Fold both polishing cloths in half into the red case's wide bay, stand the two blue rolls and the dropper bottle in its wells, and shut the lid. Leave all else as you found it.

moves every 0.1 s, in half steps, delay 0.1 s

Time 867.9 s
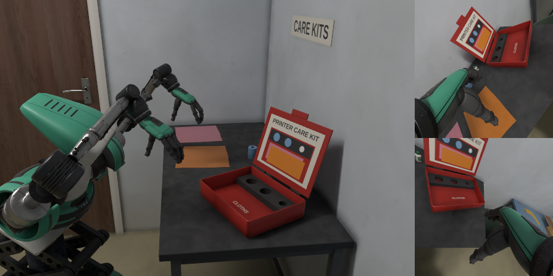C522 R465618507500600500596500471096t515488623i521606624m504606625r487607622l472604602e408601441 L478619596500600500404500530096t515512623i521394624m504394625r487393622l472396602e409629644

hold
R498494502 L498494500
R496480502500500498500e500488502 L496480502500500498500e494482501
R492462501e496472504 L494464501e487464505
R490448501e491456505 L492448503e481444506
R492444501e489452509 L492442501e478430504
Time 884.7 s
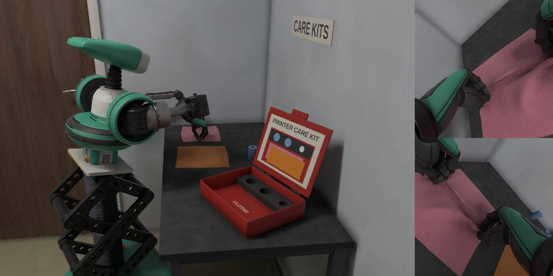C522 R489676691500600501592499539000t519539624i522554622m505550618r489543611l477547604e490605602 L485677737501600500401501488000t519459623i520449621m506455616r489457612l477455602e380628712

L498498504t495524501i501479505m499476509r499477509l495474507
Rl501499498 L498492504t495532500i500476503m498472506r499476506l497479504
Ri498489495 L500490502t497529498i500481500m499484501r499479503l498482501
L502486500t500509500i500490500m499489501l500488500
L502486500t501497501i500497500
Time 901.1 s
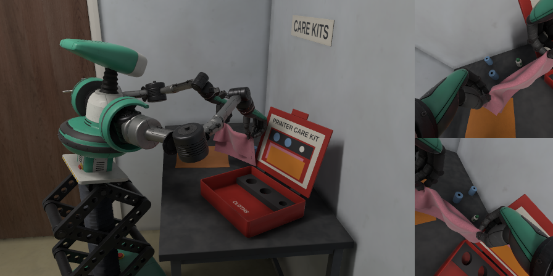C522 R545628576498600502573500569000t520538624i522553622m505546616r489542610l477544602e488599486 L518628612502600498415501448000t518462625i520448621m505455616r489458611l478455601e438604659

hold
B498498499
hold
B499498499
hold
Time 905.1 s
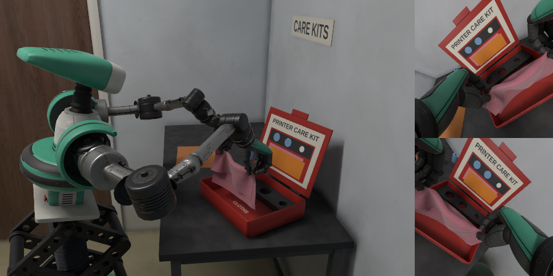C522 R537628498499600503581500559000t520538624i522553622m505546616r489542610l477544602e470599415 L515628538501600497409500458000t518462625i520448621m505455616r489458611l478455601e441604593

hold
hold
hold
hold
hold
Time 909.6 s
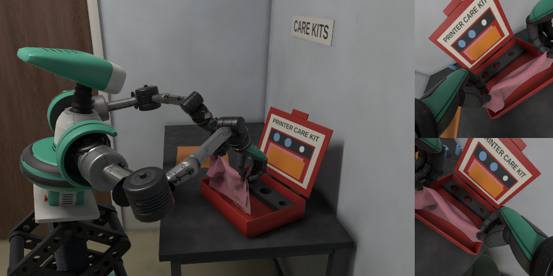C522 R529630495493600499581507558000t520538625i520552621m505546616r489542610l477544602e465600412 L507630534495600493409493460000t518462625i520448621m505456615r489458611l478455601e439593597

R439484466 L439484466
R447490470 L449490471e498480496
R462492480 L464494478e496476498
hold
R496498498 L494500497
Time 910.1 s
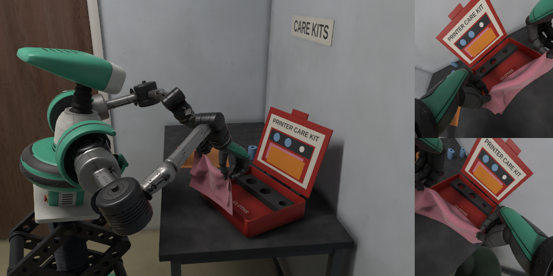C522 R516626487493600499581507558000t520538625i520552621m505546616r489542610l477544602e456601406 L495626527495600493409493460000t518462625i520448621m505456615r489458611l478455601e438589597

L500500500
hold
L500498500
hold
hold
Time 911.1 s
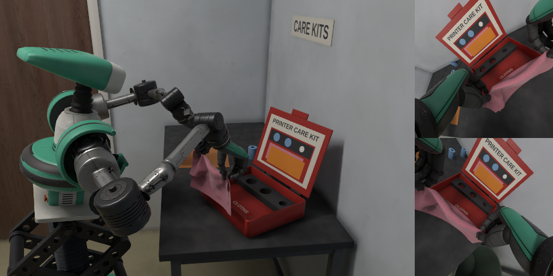C522 R516626487492600499581507558000t520538625i520552621m505546616r489542610l477544602e456602406 L495626527495600493409492460000t518462625i520448621m505456615r489458611l478455601e438590597

hold
hold
hold
hold
hold
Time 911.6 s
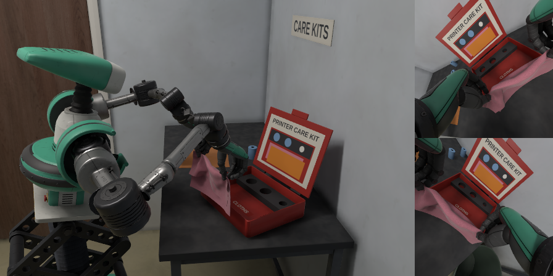C522 R516626487492600499581507558000t520538625i520552621m505546616r489542610l477544602e456602406 L495626527495600493409492460000t518462625i520448621m505456615r489458611l478455601e438590597

hold
hold
hold
hold
hold
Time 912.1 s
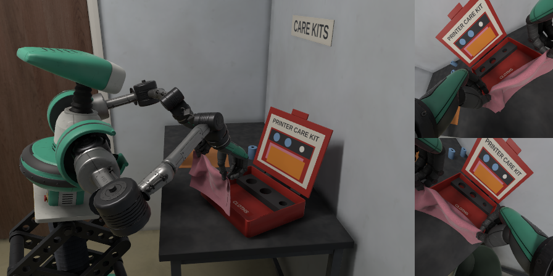C522 R516626487492600499581507558000t520538625i520552621m505546616r489542610l477544602e456602406 L495626527495600493409492460000t518462625i520448621m505456615r489458611l478455601e438590597

R508518505 L506520505
R515540510 L515540510
R523556512 L521556512
R525558513 L527558515
R529556515500500502500 L528556517
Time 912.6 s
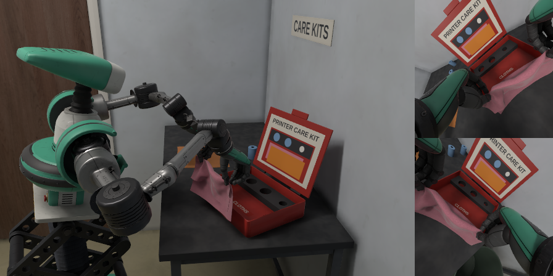C522 R520635489492600498581507558000t520538625i520552621m505546616r489542610l477544602e458602407 L498635528494600493409492460000t518462625i520448621m505456615r489458611l478455601e439595598

R532550517 L532552519500502502500
R536548522498500504500 L536548522498502502500e500518504
R538546522498500504500 L540546524498500504500
R538544522498500504500 L540544524498500504500
R538544522498500504500 L538544522498500504500
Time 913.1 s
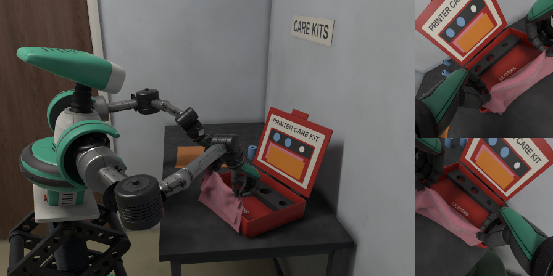C522 R529648494488599497580511558000t520538625i520552621m505546616r489542610l477544602e467602413 L507648534492599492409489461000t518462625i520448621m505456615r489458611l478455601e439601598

R540544522 L540542522498500504500
R540544522498500502500 L540544524498500504500
R538542520498500504500e535498534 L538542522496500504500
R536538522498500504500 L536538522496500504500e505516490
R534530520498500504500 L532532519498500504500
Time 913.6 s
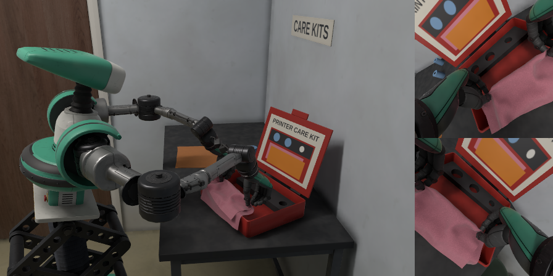C522 R539659500484599495580516558000t520538625i520552621m505546616r489542610l477544602e476602422 L517659539487599490409484461000t518462625i520448621m505456615r489458611l478455601e440607596

R528526517497500506500 L530524517497500506500
R527526515495500506500 L527526515495500508500
R528524517495500506500 L528524517495500506500
R530524517495500506500 L528524517495500506500
R528524517495500508500 L529524515495500506500
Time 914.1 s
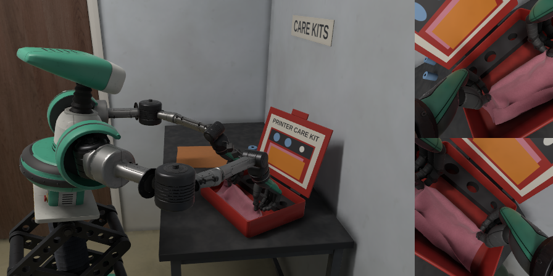C522 R547666504479597491579522558000t520538625i520552621m505546616r489542610l477544602e483603432 L524666544482597487410478462000t518462625i520448621m505456615r489458611l478455601e442610591

R527524515495500508500 L529522515495500506500
R525520515497500506500 L523520514497500506500
R515512510 L513512509498500504500
L506504505
hold
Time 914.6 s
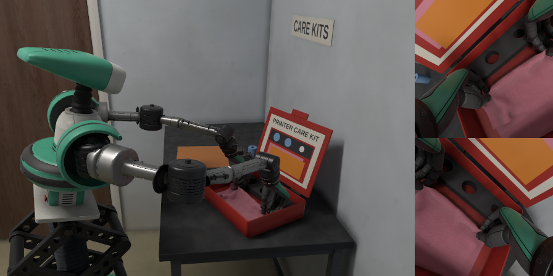C522 R552672507473596489577528557000t520538625i520552621m505545616r489542610l477544602e487605439 L530671547477596483411472463000t518462625i520448621m505456615r489458611l478455601e443612585

hold
hold
hold
R490486495500500498500 L489484493502500496500
R481472488503500494500 L477468486505500494500
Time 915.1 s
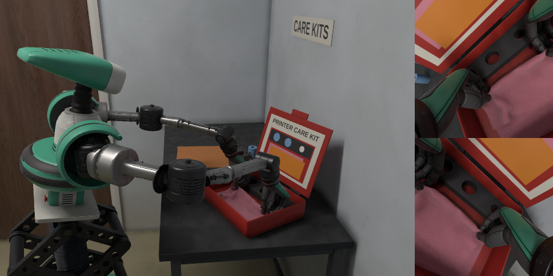C522 R552671507474596489577527557000t520538625i520552621m505545616r489542610l477544602e487604438 L529671546478596484411473463000t518462625i520448621m505456615r489458611l478455601e443612586

R475464485503500492500 L470456483505500494500
R473466485503500492500 L468458483505500494500
R473468485503500494500 L466460480503500494500e493474525
R475472485502500496500 L466462478502500496500
R475474487502500496500 L464464476502500496500
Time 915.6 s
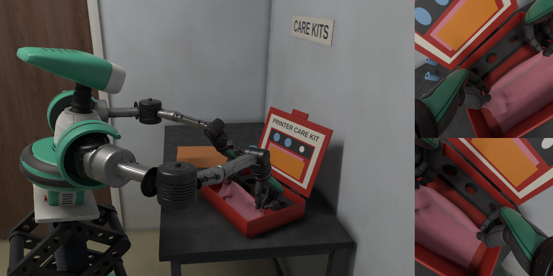C522 R545662503480598492579521558000t520538625i520552621m505545616r489542610l477544602e481602428 L521660542483598487410480462000t518462625i520448621m505456615r489458611l478455601e441606594

R475478487502500496500 L462468476
R479480488502500498500 L462472476502500498500
R481484490 L464476476
R483486490502500500500 L466482476
R485486490 L466484474500500500500
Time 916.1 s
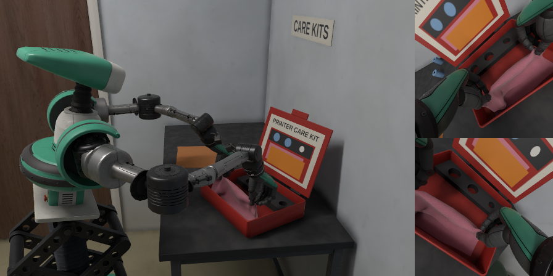C522 R540658500483598493579518558000t520538625i520552621m505545616r489542610l477544602e477601423 L512654536485598489409482462000t518462625i520448621m505456615r489458611l478455601e440603596

R487488493500500498500 L466486474500500498500
R487490493 L470488479
R490494495 L481492488e500490502
hold
hold
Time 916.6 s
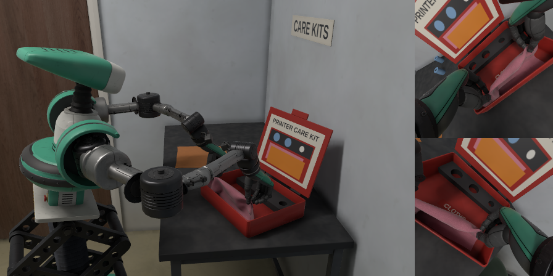C522 R538656499484598493580517558000t520538625i520552621m505545616r489542610l477544602e475601420 L506651531486598489409483462000t518462625i520448621m505456615r489458611l478455601e440602597

hold
R500498500
hold
hold
R508504505 L509502507
R515508510500500502500 L522506516498500502500
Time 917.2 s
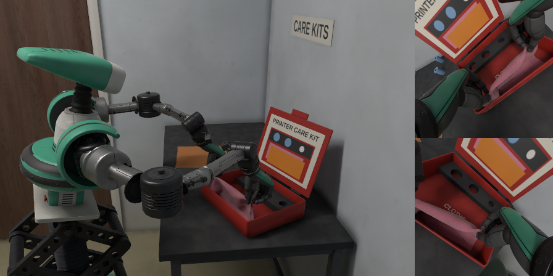C522 R538656499483598493580517558000t520538625i520552621m505545616r489542610l477544602e475601421 L507651532486598489409483462000t518462625i520448621m505456615r489458611l478455601e440602597

R521512514500500504500 L532512521498500504500
R522516516500500504500 L534518524498500504500
R523520514 L532526521498500502500
R523524512498500504500 L530532521498500502500
R523524512 L528534521498500504500
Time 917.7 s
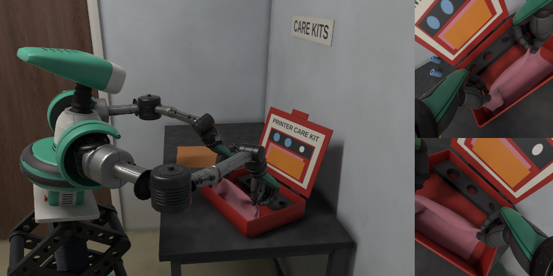C522 R544661503480598493579521558000t520538625i520552621m505545616r489542610l477544602e480602427 L515657537483598487410479462000t518462625i520448621m505456615r489458611l478455601e440605595

R521526512498500504500 L528534519498500504500
R519524512498500504500 L524534517498500504500
R517522510498500504500 L521532514
R515520510498500502500 L519530512498500502500
R513522507498500502500 L519530512498500504500
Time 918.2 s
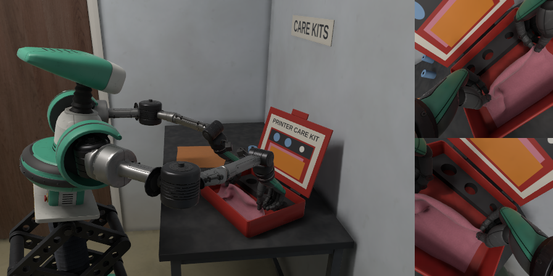C522 R549667506476597491578525557000t520538625i520552621m505545616r489542610l477544602e485604434 L521666541480597485411475463000t518462625i520448621m505456615r489458611l478455601e441610592

R513522507498500504500 L519528512498500504500
R513520507 L517528512498500504500
R509512507 L509518507
L504506502
R500500500
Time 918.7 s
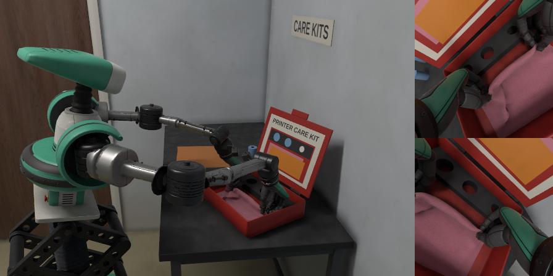C522 R552671507474596490578527557000t520538625i520552621m505545616r489542610l477544602e487605438 L525671543477596483411472463000t518462625i520448621m505456615r489458611l478455601e442613589

hold
hold
hold
R498498500t498505498i501498500m500507505r499509507l498508504 Lt499496498i500503500m500492506r499491506l498493504
R498492500t494489500i502515505m499522511r499517509l496520506 L500494500t496510499i501486505m500475511r499482509l496483507
R494474497502500496500t493481499i502524505m499530510r499522508l495523506 L498474500503500494500t495518499i501477505m501466511r499478508l494475507e501480508
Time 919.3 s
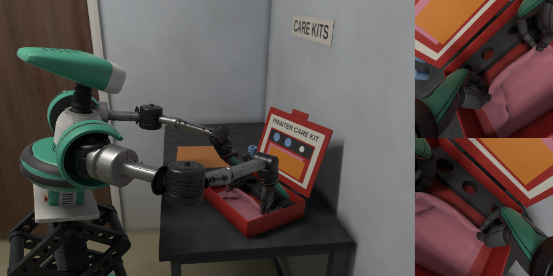C522 R551671507475596490578527557000t519537624i520553622m505550619r489547615l476549604e487605438 L525671543477596483411472463000t518463625i520448622m504451619r489453615l476450604e442613589

R488452495505500492500t496477499i501526502m500526504r499521505l497520504 L498452500505498490500t497523499i501474503m500474504r499479505l497477503
R483432492505500488500t500482499i500517499m500517499r499519503l499521501 L496430502507498487500t500519500i500482500m500485500r499481502l499484501
R479422494508500485500t501485500i499513499m500513498r500520501l500521500 L494422501510500485500t501515500i500487499m499489498r500480501l500481500
R469422505508502485500t501489501i500510500m500510499l501514500 L484422516510500485500t501512501i500490499m499490499r500486501l500484499
R458432520507504487500i500506500r500512499 L473432531510500485500r500488500
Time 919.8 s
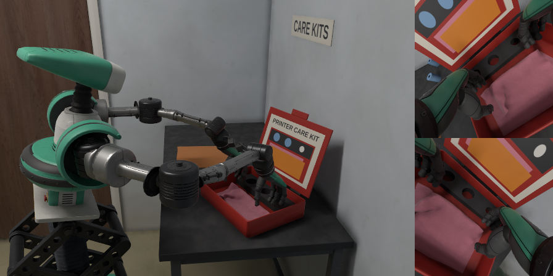C522 R548656506484599494580516558061t514509624i521585625m504585625r488581622l472587610e481601428 L524657544487599489409484462061t515490624i521415626m504415625r488418622l472414610e440604595

R441450548505506490500l500503499e493482489 L458452560507504491500t500503500m500497500e464472577
R428470571501506494500 L444472579504508496500e448480591
R421486584498508498500 L434486594502508498500e436492598
R421492588500508498500 L432492596500508498500e426500595
R419496586500508498500 L430498595502508500500e419504588
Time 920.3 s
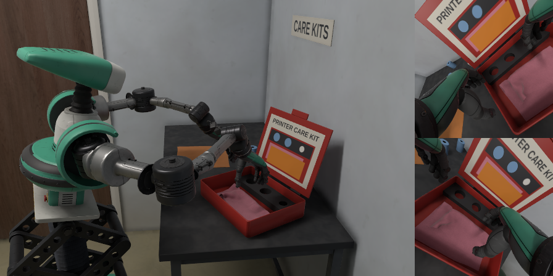C522 R532647521491600497584509553070t515504625i521589625m504589625r488589621l472592608e483597431 L512647562495600494407493465070t515495624i522411625m504410625r487410622l473411609e426600618

R419496586500508498500 L430496595502508500500e413502580
R421496586500510496500 L430496595502508500500e406502573
R421496588500510496500 L430498595502508500500e401504564
R421494588500508496500 L432496596502508500500e396504556
R419494588500508498500 L432496596502508500500e395506546
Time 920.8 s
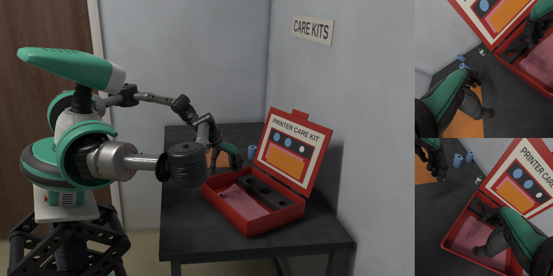C522 R511646544494600498588506546070t515504625i521589625m504589625r488589621l472592608e491594449 L494646587496600496404495471070t515495624i522411625m504410625r487410622l473411609e402601636

R419496586500508498500 L430496595502508500500e390504537
R421494586500508498500 L430496595502508498500e385502528
R421494586500508496500 L430496595502508498500e386502518
R421494588500508496500 L432496594502508498500e389502509
R421496588500508496500 L432494594500508498500
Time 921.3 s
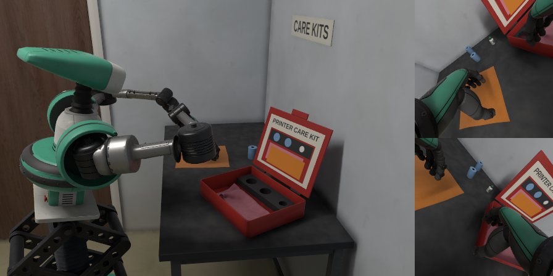C522 R491645567496600499592504540070t515504625i521589625m504589625r488589621l472592608e493590478 L476645611498600498402498478070t515495624i522411625m504410625r487410622l473411609e373602642

R421496586500508496500 L432496594500508498500
R423498583500508496500 L432498592502508500500
R428496577502508496500 L437496584502506500500
R441496562502506498500 L451496567502506498500
R457496544502504498500 L465498549
